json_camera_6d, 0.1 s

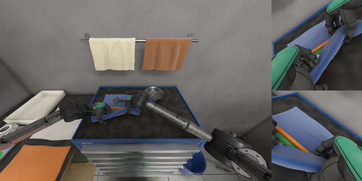R -51 121 580, -21 76 61, -18 -64 74, 34, tips 15 22 124, 21 71 125, 4 71 125, -12 65 121, -28 67 110. L -168 153 522, 21 76 61, -18 65 -74, 50, tips 15 -14 124, 22 -79 125, 4 -80 126, -13 -80 121, -28 -82 109. Base. Head 0 36. Camera 578, 0 -79 -61
{"right": {"position": [-0.051, 0.121, 0.580], "rotation": [-0.961, -0.042, -0.274, -0.184, -0.643, 0.743], "gripper": 0.034, "thumb": [0.015, 0.022, 0.124], "index": [0.021, 0.071, 0.125], "middle": [0.004, 0.071, 0.125], "ring": [-0.012, 0.065, 0.121], "little": [-0.028, 0.067, 0.110]}, "left": {"position": [-0.168, 0.153, 0.522], "rotation": [0.962, -0.044, -0.269, -0.178, 0.646, -0.742], "gripper": 0.050, "thumb": [0.015, -0.014, 0.124], "index": [0.022, -0.079, 0.125], "middle": [0.004, -0.080, 0.126], "ring": [-0.013, -0.080, 0.121], "little": [-0.028, -0.082, 0.109]}, "base": [0.000, 0.000, 0.000], "head": [-0.001, 0.629]}

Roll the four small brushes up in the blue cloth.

{"right": {"position": [-0.051, 0.121, 0.580], "rotation": [-0.961, -0.042, -0.274, -0.185, -0.643, 0.744], "gripper": 0.032, "thumb": [0.015, 0.023, 0.124], "index": [0.021, 0.070, 0.126], "middle": [0.004, 0.071, 0.125], "ring": [-0.012, 0.065, 0.121], "little": [-0.028, 0.067, 0.110]}, "left": {"position": [-0.168, 0.155, 0.523], "rotation": [0.962, -0.044, -0.268, -0.178, 0.642, -0.745], "gripper": 0.049, "thumb": [0.015, -0.015, 0.124], "index": [0.022, -0.077, 0.125], "middle": [0.004, -0.079, 0.126], "ring": [-0.013, -0.081, 0.122], "little": [-0.028, -0.082, 0.109]}, "base": [0.000, 0.000, 0.000], "head": [-0.003, 0.629]}
